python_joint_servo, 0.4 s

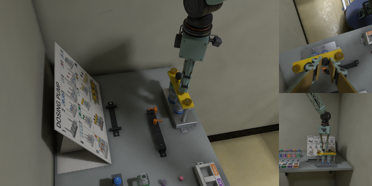R joints 68 35 105 0 41 -42, 312 -690 188, 0 0 -100, 43 90 0, 24. Torso joints 167. Base. Camera 658 -42 885, -18 -66 -73, -98 22 4
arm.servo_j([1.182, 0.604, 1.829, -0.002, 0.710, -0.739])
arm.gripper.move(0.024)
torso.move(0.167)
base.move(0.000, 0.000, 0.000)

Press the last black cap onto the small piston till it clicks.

arm.servo_j([1.182, 0.580, 1.817, -0.002, 0.745, -0.739])
arm.gripper.move(0.015)
